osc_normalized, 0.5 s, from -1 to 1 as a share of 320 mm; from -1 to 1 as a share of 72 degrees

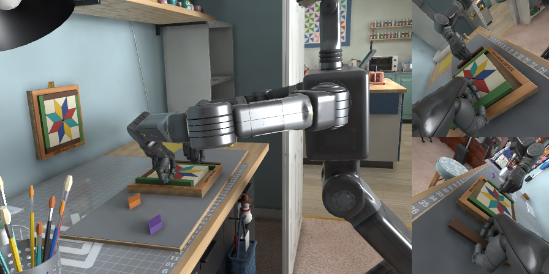R 476 -107 889, 0 1 -100, 4 100 1, 8, tips 18 30 107, 18 62 108, 6 44 74, -10 40 66, -21 39 60. L 495 167 914, 0 0 -100, 0 100 0, 6, tips 18 -32 106, 19 -62 108, 6 -45 63, -10 -42 56, -22 -42 51. Base. Camera 56 1191 1302, 28 -93 -22, -96 -28 -4

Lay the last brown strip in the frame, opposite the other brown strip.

[0.000, -0.001, 0.003, 0.000, 0.000, 0.000, 1.00, 0.001, 0.026, -0.009, 0.005, -0.025, -0.009, 0.000, 0.000, -0.013, 0.000, 0.000, -0.013, 0.003, 0.003, -0.013, 0.001, -0.001, -0.005, 0.000, 0.000, 0.000, 0.81, -0.001, 0.035, 0.015, -0.004, -0.037, 0.016, 0.000, 0.000, 0.000, 0.001, 0.003, 0.001, 0.000, 0.000, 0.000, 0.000, 0.000, 0.000]
